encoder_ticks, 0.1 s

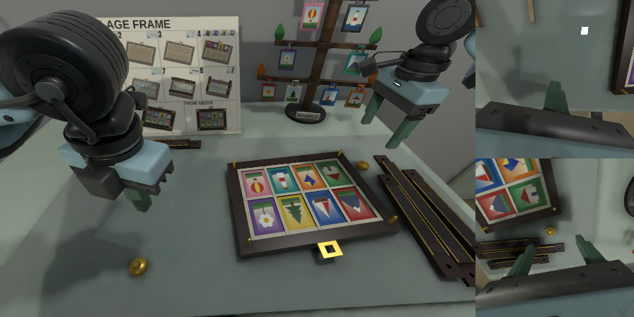R joints 136 56 -81 91 94 -106 -55, 563 -362 118, 1 -1 -100, 100 1 1, 79. L joints 143 33 -87 118 -75 98 66, 438 123 108, 2 8 -100, -33 -94 -8, 0. Torso joints 222. Base. Camera 251 -9 373, 71 -8 -70, -11 -99 0
3593,2684,1130,3082,3121,848,1427,79,3678,2425,1054,3389,1194,3165,2799,0,222,0,0,2048

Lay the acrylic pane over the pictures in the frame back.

3592,2685,1130,3082,3121,848,1426,79,3679,2423,1054,3389,1194,3165,2800,0,222,3,22,2046
